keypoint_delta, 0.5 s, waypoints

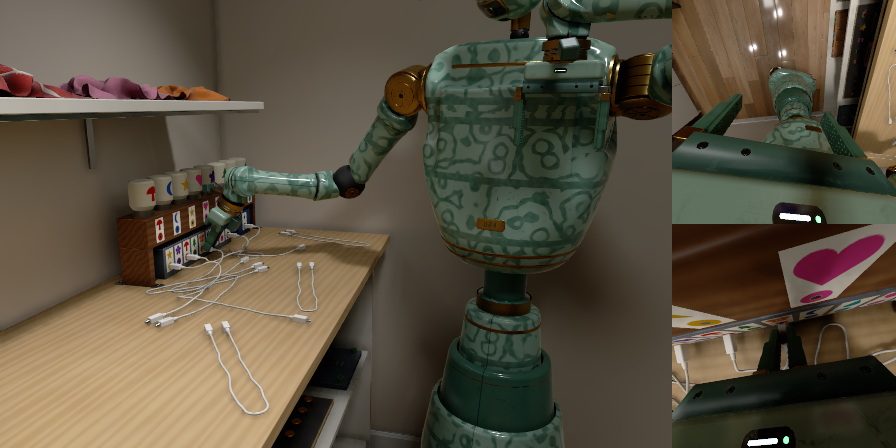R -344 373 1357, -49 87 12, 24 0 97, 11. L 358 54 846, 0 100 0, -83 0 56, 110. Base. Camera 412, 0 22 97, 100 0 0

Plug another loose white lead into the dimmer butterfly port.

R501501500500499511495499490 L497500501501500499501500499 B500499500
